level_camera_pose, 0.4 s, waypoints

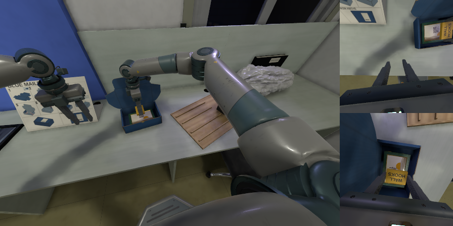R -190 500 517, 0 100 0, 35 0 -94, 74. L -397 399 340, 0 100 0, 93 0 36, 44. Base. Head -20 46. Camera 612, 0 72 69, 100 0 0
R453625379500600500535500406074 L401600335500600500593500536044 B500500500 E500500

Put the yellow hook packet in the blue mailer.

R452632380500600500536500407071
